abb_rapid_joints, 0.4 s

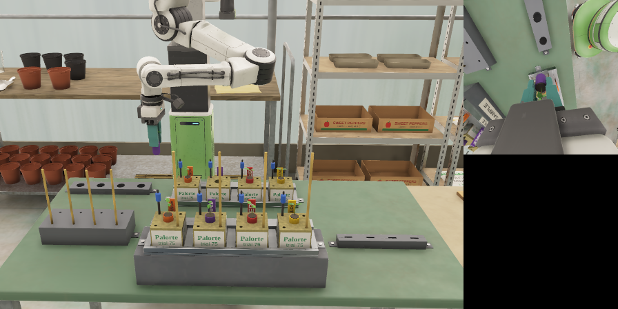R joints -61 75 101 132 -72 -92 23, 611 -26 199, 1 0 -100, -100 9 -1, 23. Torso joints 583. Base. Camera 1903 263 738, -91 -3 -41, -4 100 0
MoveAbsJ [-61.4,75.1,100.6,132.2,-71.6,-92.2,23.3], vmax, fine, tool0;
g_MoveTo 23.0;
Set_torso [582.7];
Set_base [0.0,0.0,0.0];

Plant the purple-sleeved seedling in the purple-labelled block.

MoveAbsJ [-78.4,80.6,100.4,129.3,-76.0,-88.1,44.9], vmax, fine, tool0;
g_MoveTo 21.3;
Set_base [0.0,-0.2,0.0];
